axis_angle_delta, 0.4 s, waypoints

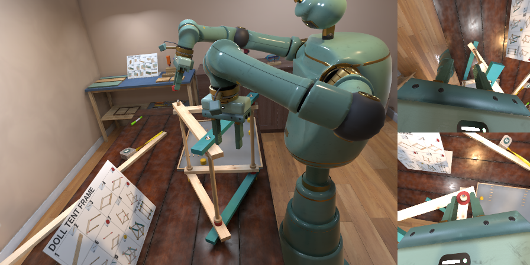R 585 7 491, 35 13 -93, 34 -94 0, 28. L 367 429 471, 0 0 -100, 91 -42 0, 48. Base. Camera 332 1014 825, 16 -86 -48, -99 -12 -12

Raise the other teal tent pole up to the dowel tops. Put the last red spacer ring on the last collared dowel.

right position: 0.0 0.1 -0.7; gripper: 0.0
left position: 0.0 0.0 0.0
base: 0.0 0.0 0.0
